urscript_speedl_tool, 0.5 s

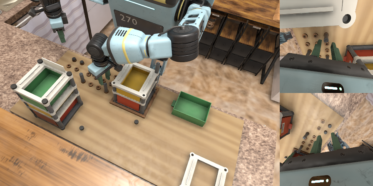R -332 648 737, 0 100 0, -34 0 94, 31. L -127 731 557, 0 100 0, -66 1 -75, 31. Base. Camera 845, 4 83 56, 100 -5 0

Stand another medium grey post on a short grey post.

speedl(in_tool([0.000, 0.000, 0.000, 0.00, 0.00, 0.00]), a=5) # right
rq_move(184) # right
speedl(in_tool([-0.001, -0.002, 0.030, 0.00, 0.00, -0.03]), a=5) # left
rq_move(184) # left
set_base([0.000, 0.000, 0.000])
